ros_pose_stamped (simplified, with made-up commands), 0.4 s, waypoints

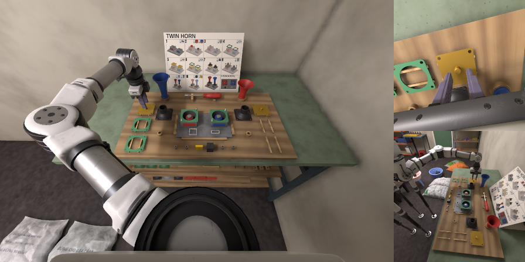R 805 259 924, 0 -1 -100, 100 0 0, 28. Base. Head 0 52. Camera 245 0 1424, 61 0 -79, 0 -100 0
pose: {position: {x: 0.8051, y: 0.2593, z: 0.9235}, orientation: {x: 0.708, y: 0.706, z: -0.004, w: 0.005}}
gripper: {position: 0.0281}
base: {forward: 0.0000, left: 0.0000, turn_left: 0.000}
head: {pan: 0.001, tilt: 0.914}

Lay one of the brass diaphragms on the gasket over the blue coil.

pose: {position: {x: 0.8036, y: 0.2610, z: 0.9235}, orientation: {x: 0.708, y: 0.706, z: -0.002, w: 0.002}}
